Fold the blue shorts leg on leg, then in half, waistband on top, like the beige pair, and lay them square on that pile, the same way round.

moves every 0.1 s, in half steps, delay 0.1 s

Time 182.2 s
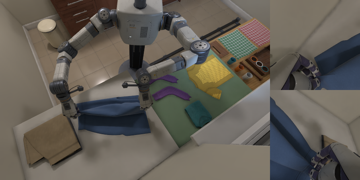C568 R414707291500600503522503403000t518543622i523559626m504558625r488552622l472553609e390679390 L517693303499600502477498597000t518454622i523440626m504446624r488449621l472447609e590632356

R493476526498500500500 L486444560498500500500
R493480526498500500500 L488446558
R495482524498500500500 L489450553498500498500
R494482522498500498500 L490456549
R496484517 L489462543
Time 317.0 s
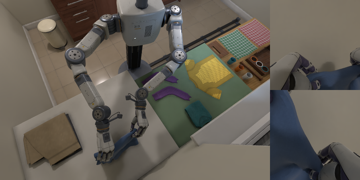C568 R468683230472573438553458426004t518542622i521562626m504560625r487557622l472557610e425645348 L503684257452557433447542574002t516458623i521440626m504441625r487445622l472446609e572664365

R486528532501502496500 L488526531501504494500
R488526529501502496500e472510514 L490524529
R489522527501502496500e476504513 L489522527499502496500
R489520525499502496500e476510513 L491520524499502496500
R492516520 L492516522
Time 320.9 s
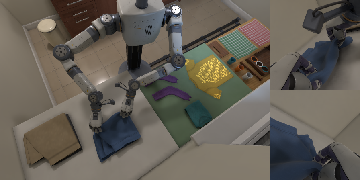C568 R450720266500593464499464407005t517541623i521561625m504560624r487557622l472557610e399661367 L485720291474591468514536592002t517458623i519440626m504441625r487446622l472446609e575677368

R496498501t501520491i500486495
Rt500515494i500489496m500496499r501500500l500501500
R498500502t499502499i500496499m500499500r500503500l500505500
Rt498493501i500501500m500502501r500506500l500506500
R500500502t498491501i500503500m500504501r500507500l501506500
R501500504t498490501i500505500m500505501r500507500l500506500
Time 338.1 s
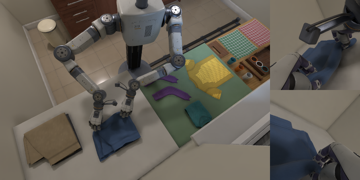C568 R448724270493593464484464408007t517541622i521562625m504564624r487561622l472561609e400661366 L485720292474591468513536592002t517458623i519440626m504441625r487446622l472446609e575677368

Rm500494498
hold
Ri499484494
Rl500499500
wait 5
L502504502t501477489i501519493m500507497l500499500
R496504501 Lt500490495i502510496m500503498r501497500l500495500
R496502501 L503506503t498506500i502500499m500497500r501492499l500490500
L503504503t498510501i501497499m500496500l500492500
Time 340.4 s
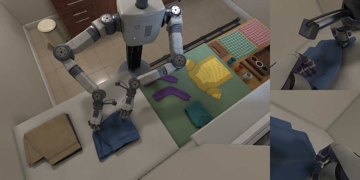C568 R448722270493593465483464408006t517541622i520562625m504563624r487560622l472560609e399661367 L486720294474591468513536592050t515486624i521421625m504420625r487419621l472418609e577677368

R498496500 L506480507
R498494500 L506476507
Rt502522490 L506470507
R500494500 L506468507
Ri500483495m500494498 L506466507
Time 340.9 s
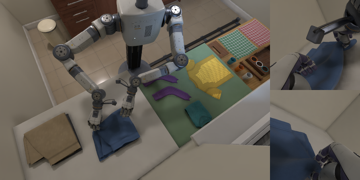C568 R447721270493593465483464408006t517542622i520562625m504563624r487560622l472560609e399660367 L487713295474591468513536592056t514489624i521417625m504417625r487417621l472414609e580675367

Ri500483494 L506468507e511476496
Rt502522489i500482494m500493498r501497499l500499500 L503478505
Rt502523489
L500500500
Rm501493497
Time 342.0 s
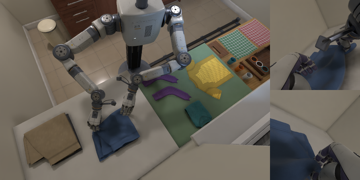C568 R447720268494593465486464408006t517541622i520562625m505562625r488559622l472558609e399660367 L488708297473591468516537592056t514489624i521417625m504417625r487417621l472414609e583671367

R490496471498488502500 L502486510497508505500
R489496470498488502500 L504484511497510505500
R489496468498488502500 L502482512497510505500
R487496468497486503500e508492490 L502482512497510505500
R489496468497486503500 L502482512497510505500
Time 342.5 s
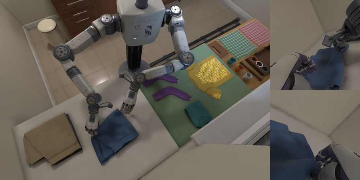C568 R444719261496593463495463407006t517541622i520562625m505562625r488559622l472558609e400659366 L488704300467589469521539590056t514489624i521417625m504417625r487417621l472414609e588671368

R487496468497486503500 L504482511497512505500
R489494466497486503500 L503482514497512505500
R487492466495486505500 L504482511495510505500
R489492466495486505500 L501482514497510505500
R489492470495486505500 L502484512497510505500
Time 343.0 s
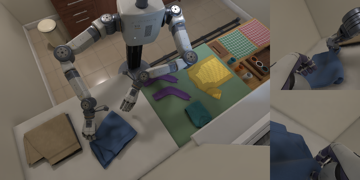C568 R441718253498592460507460409006t518542622i520562625m505562625r488559622l472558609e402658363 L489700303461587469527543586056t514489624i521417625m504417625r487417621l472414609e593670369

R489492470495488503500 L502482512497510505500
R490494473495488503500t501523489 L502486510497510503500
R490492473495488503500 L502486510497510503500
R493492477495490503500 L502488508498508502500
R492492479497492503500 L502488508499506504500
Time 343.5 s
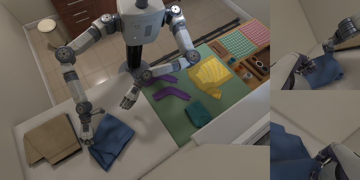C568 R440717247499590456517457411005t518542622i520562625m505562625r488559622l472558609e405657361 L489696305457585470532546583056t514489624i521417625m504417625r487417621l472414609e596669369

R495496485497494503500 L501492506498504502500
L501496504
hold
hold
hold
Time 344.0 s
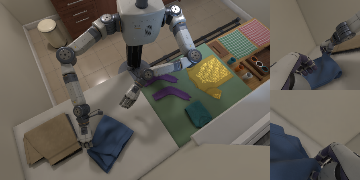C568 R439716243500589454522455413005t518542622i520562625m505562625r488559622l472558609e406657360 L489695306455584470534547581056t514489624i521417625m504417625r487417621l472414609e598669370

R497496495498498500500
R493492487497496503500
R490488480495496503500
R487486478495496503500
R485488477493494504500
R481488477493494504500
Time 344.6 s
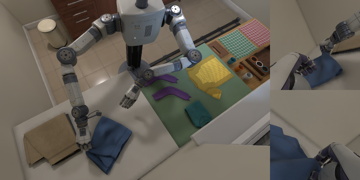C568 R437714240499588452525453415005t518542622i520562625m505562625r488559622l472558609e408656358 L489695306455584470534547581056t514489624i521417625m504417625r487417621l472414609e598669370

R475490477493496504500
R473490477495498503500
R470490476495498503500
R466492476495498503500
R464494477
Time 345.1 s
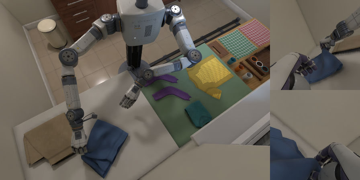C568 R431711234499585447529450419005t518542622i520562625m505562625r488559622l472558609e413654354 L489695306455584470534547581056t514489624i521417625m504417625r487417621l472414609e598669370

R462494477
R463494479498502500500
R462496486498504500500
R460498492498506500500
R456500497498508500500e494512501
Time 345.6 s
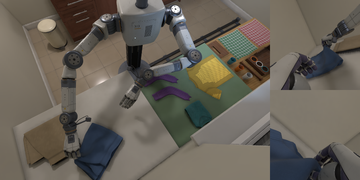C568 R423710230498584445529448420005t518542622i520562626m505562625r488559622l472558609e418653351 L489695306455584470534547582056t514489624i521417625m504417625r487417621l472414609e598669370

R457500501498510500500e489516506 Le500494498
R458500503500510500500e488512509
R462498504500508500500
R464500506500508500500
R468500505498508500500
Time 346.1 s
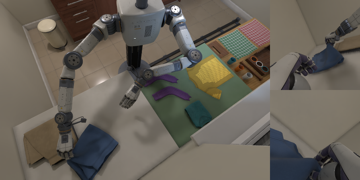C568 R413710230494584445524448418005t518542622i520562626m505562625r488559622l472558609e416656352 L489695306455584470534547581056t514489624i521417625m504417625r487417621l472414609e598668370

R471500506498506500500
R473500508498506500500
R477500507500506500500
R487500505
hold
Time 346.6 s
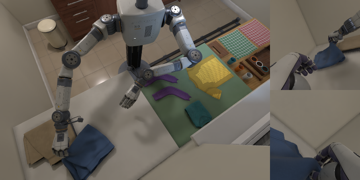C568 R406710232491583445519447417005t518542622i520562626m505562625r488559622l472558609e413656354 L489695306455584470534547581056t514489624i521417625m504417625r487417621l472414609e598668370

hold
hold
R493498504500502500500
R488498509498504500500
R480498512498506500500
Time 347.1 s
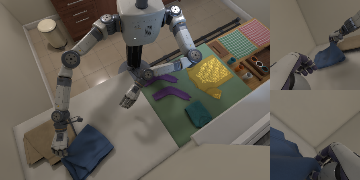C568 R405710232491583445519447417005t518542622i520562626m505562625r488559622l472558609e413656354 L489695306455584470534547582056t514489624i521417625m504417625r487417621l472414609e598668370

R477500515500506500500
R474500514500506500500
R475500516500508500500
R471500518498508500500
R467500519498508498500
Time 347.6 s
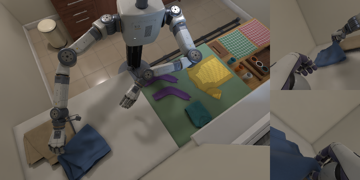C568 R399710236487583445514447416005t518542622i520562626m505562625r488559622l472558609e406657360 L489695306455584470534547582056t514489624i521417625m504417625r487417621l472414609e598668370

R465500520498508498500
R465500520500508500500
R465500520500510500500
R465500520500508500500
R464502522498508500500
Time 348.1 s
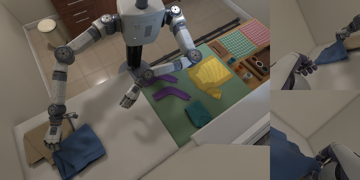C568 R391710240484582446508446416005t518542622i520562626m505562625r488559622l472558609e401660365 L489695306455584470534547581056t514489624i521417625m504417625r487417621l472414609e598668370

R464500522498508500500
R463502520498508500500
R463500518500508500500
R465502518500508500500
R467500517500508498500
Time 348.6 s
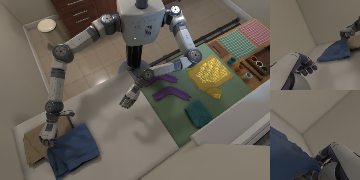C568 R382711245480582446503445416005t518542622i520562625m505562625r488558622l472558609e397662370 L489695306455584470534547581056t514489624i521417625m504417625r487417621l472414609e598668370

R467502517500506498500
R469500517500506498500
R471502516
R474502514500504500500
R478502511500504500500
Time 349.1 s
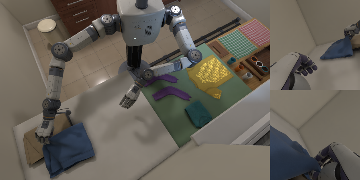C568 R376711249479582447499445416005t518542622i520562625m505562625r488558622l472558609e394662373 L489695306455584470534547581056t514489624i521417625m504417625r487417621l472414609e598668370

R479500508
R487500507
hold
hold
R498500500
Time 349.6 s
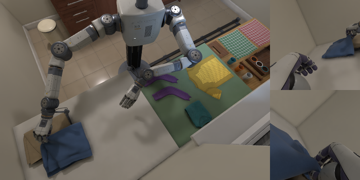C568 R373711250478582447498445416005t518542622i520562625m505562625r488558622l472558609e393662374 L489695306455584470534547581056t514489624i521417625m504417625r487417621l472414609e598668370

hold
R497500503500502500500
R491500506
R484500510500504500500
R478500513
R476500513500504498500
R474500514500504498500
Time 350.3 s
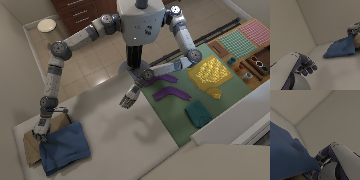C568 R370712252478582447496445417005t518542622i520562625m505562625r488558622l472558609e392663376 L489695306455584470534547581056t514489624i521417625m504417625r487417621l472414609e598668370

R472500514
R470502514500504500500
R468502513498504500500
R466504513498504498500
R466504513500504498500
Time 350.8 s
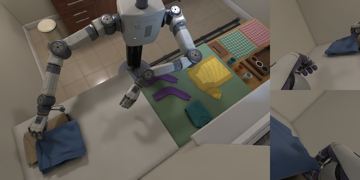C568 R363712255477582447493444417005t518542622i520562625m505562625r488558622l472558609e391663378 L489695306455584470534547581056t514489624i521417625m504417625r487417621l472414609e598668370

R466504511
R465504509
R465506507500502500500
R466508505500502498500
R468510505
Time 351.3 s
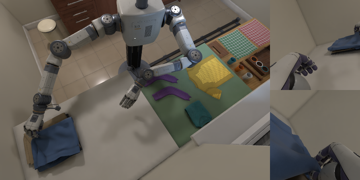C568 R355713257476582448491444417005t517542622i520562625m505562625r488558622l472558609e391662377 L489695306455584470534547581056t514489624i521417625m504417625r487417621l472414609e598668370

R470508502
R472508502502502498500
R475508499
R479508498
R481506498500500500500
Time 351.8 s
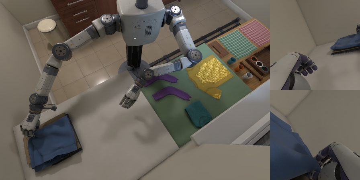C568 R349715257478582448490445417005t517542622i520562625m505562625r488558622l472558609e395663372 L489695306455584470534547581056t514489624i521417625m504417625r487417621l472414609e598668370

hold
R494504499
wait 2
R498504498
R495504497500500500500
R495502495500498502500
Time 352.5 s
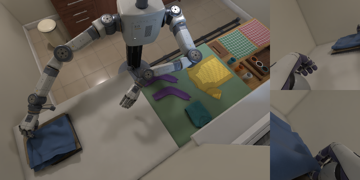C568 R348715257478582448490445417005t517542622i520562625m505562625r488558622l472558609e396664370 L489695306455584470534547581056t514489624i521417625m504417625r487417621l472414609e598668370

R495502495498496502500
R494502493
R494502493498498500500
R496500493498498502500
hold
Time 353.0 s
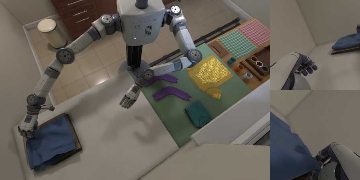C568 R347715256479582446492444418005t517542622i520562625m505562625r488558622l472558609e400666367 L489695306455584470534547581056t514489624i521417625m504417625r487417621l472414609e598668370

R499500496
hold
hold
hold
hold
R498498500
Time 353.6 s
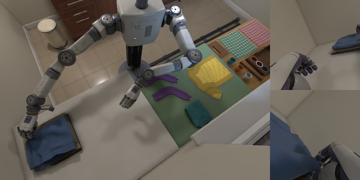C568 R347715255478581446493443418005t517542622i520562625m505562625r488558622l472558609e401667366 L489695306455584470534547581056t514489624i521417625m504417625r487417621l472414609e598668370

R496496501t501517492i500485495m500494498r500499500l500501500
R497496503t499502499i501494498m500498500r500503500l500505500
R497496505t498488502i501503500m499503501r500508500l500509500
R500494508502500500500t497485502i500505500m499505500r500508499l501510500
R498494509t497486502l501506500
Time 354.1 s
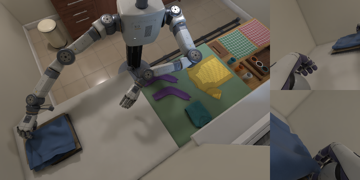C568 R346714256478581446493444418017t516533624i521564625m504565625r488565622l472567610e399665368 L489695306455584470534547581056t514489624i521417625m504417625r487417621l472414609e598668370

R502494508t498486501i500507500m500506500r500506500l500506500
R500496508502500500500t500493500i500504500
R500494508t500496500i500505500m500505500r500506500l500506500
R498494509504502499500t501498500i500504500m500504500r500505500l500505500
R500492508t500497500i500505500m500505500r500505500l500505500
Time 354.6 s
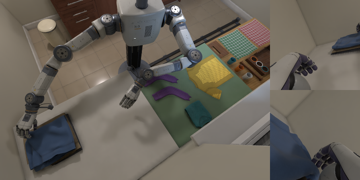C568 R346712258478582447493445417037t515521625i521572626m504572625r487573622l472575610e396662371 L489695306455584470534547581056t514489624i521417625m504417625r487417621l472414609e598668370

R499492506504502499500t500496500i500504500m500505500r500504500l500505500
R500492508503500497500t500495500i500504500m500505500r500504500l500505500
R500492508504500499500t500495500i500504500m500504500r500504500l500504500
R500490508504502499500i500504500m500503500r500504500l500503500
R500490508504502499500t500497500i500504500m500503500r500504500l500503500
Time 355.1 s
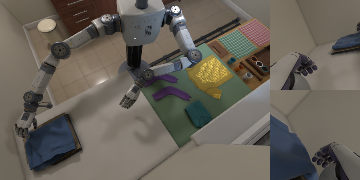C568 R346711260479584450492447415049t515515625i521578626m504579625r487579622l472581610e394659372 L489695306455584470534547581056t514489624i521417625m504417625r487417621l472414609e598668370

R498490511506502499500
R499492513506502499500
hold
hold
hold
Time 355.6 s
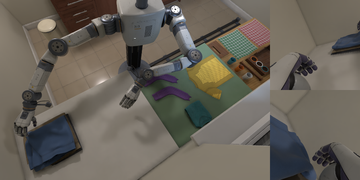C568 R346709262478586453490450414053t515513625i521581626m504581625r487582622l472584610e393654374 L489695306455584470534547581056t514489624i521417625m504417625r487417621l472414609e598668370

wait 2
Re497508505 Le500498500
hold
Re495514507 Le500498500
hold
Re495514507 Le500500500
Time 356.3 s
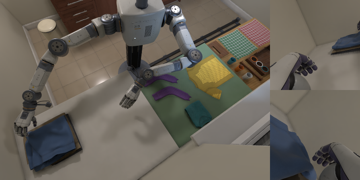C568 R346709262478586453490450414054t515513625i521581626m504581625r487582622l472584610e392656375 L489695306455584470534547581056t514489624i521417625m504417625r487417621l472414609e598668370

hold
Re495516507
hold
Re497516507
hold
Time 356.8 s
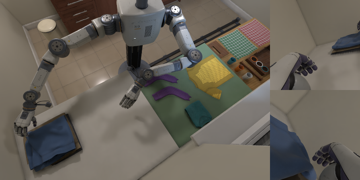C568 R346709262478586453490450414054t515513625i521581626m504581625r487582622l472584610e391659377 L489695306455584470534547581056t514489624i521417625m504417625r487417621l472414609e598668370

Re497516505
hold
Re497518505
hold
Re499514504
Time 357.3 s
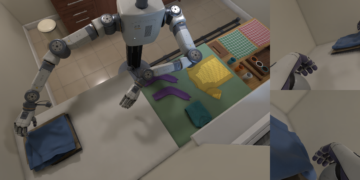C568 R346709262478586453490450414054t515513625i521581626m504581625r487582622l472584610e391662378 L489695306455584470534547581056t514489624i521417625m504417625r487417621l472414609e598668370

Re499516504
hold
Re501520504
hold
Re500520502
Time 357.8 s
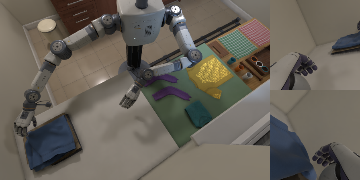C568 R346709262479586453490450414054t515513625i521581626m504581625r487582622l472584610e391666379 L489695306455584470534547581056t514489624i521417625m504417625r487417621l472414609e598668370

Re501518504
Re502524502
Re504524501
hold
Re504520501
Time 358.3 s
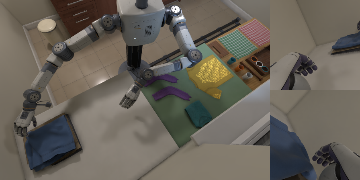C568 R346709262479586453490450414054t515513625i521581626m504581625r487582622l472584610e391670379 L489694306455584470534547581056t514489624i521417625m504417625r487417621l472414609e598668370

Re506526499
R500498500
R500488502502500500500e502512502
R501478506504502499500e493494508
R504470509506502499500
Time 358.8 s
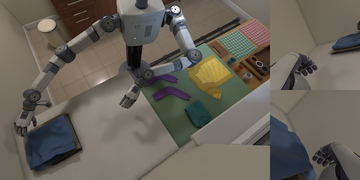C568 R346708262479586453490451414054t515513625i521581626m504581625r487582622l472584610e392674379 L489695306455584470534547582056t514489624i521417625m504417625r487417621l472414609e598668370

R504466509506502499500
R506462511506502499500
R511462512508504498500
R511458514510504498500
R515460513509504496500
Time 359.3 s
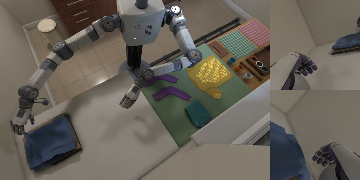C568 R347700265478589459487456411054t515513625i521581626m504581625r487582622l472584610e388668383 L489695306455584470534547581056t514489624i521417625m504417625r487417621l472414609e598668370

R517464513507502496500e494496509
R519468510508502498500e502518502
R519468512508502498500e511540494
R520466516510504498500e518548490
R523464520510504498500e523550483
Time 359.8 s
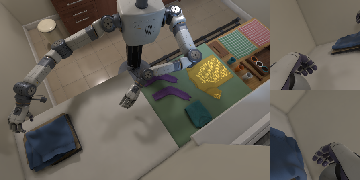C568 R351692268479591465485461409054t515513625i521581626m504581625r487582622l472584610e388670384 L489695306455584470534547581056t514489624i521417625m504417625r487417621l472414609e598668370

R525462521510504498500e524542480
R527464523510504498500e524536479
R529466522510504498500e524530480
R531468522510504498500e526526476
R533470522510504498500e526522476
